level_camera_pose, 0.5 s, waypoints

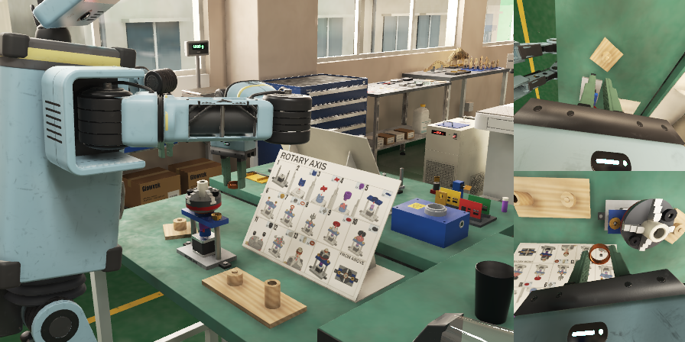R -65 413 1308, 1 100 0, -81 1 59, 36. L -273 385 1513, 0 100 0, 77 0 63, 15. Base. Camera 643, 0 28 96, 100 2 0
R484603577501600500419501559036 L432596628500600500577500563015 B500500500

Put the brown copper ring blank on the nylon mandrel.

R463599589500600500406500535000
